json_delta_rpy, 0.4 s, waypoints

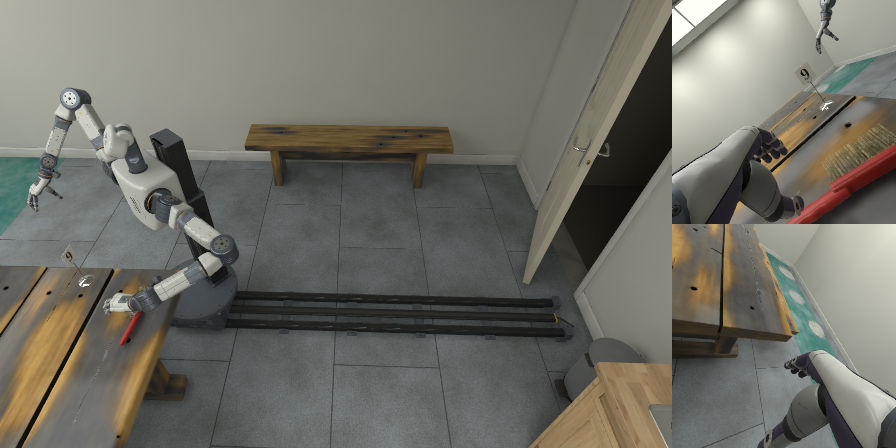R 372 -459 171, 0 0 -100, 100 0 0, 96, tips 15 -12 123, 21 106 124, 4 106 125, -13 107 122, -28 104 102. L 429 363 134, 18 -33 -93, -46 80 -37, 62, tips 15 -8 124, 21 -84 125, 4 -86 125, -12 -87 122, -27 -88 109. Base. Camera 542 1613 1523, -52 -48 -71, -67 74 -1

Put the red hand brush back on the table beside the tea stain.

{"right": {"position": {"x": 0.1, "y": -0.1, "z": 0.1}}, "left": {"position": {"x": 2.5, "y": 1.3, "z": -53.6}, "rotation": {"roll": 0.1, "pitch": -0.1, "yaw": 0.0}, "grip": 0.49, "thumb": {"thumb_x": 0.0, "thumb_y": -8.3, "thumb_z": 0.0}, "index": {"index_x": 0.0, "index_y": 6.8, "index_z": -0.1}, "middle": {"middle_x": 0.0, "middle_y": 9.3, "middle_z": 0.1}, "ring": {"ring_x": 0.0, "ring_y": 8.9, "ring_z": 0.0}, "little": {"little_x": 0.0, "little_y": 7.6, "little_z": -0.6}}, "base": {"forward": -0.1, "left": 0.1, "turn_left": 0.0}}
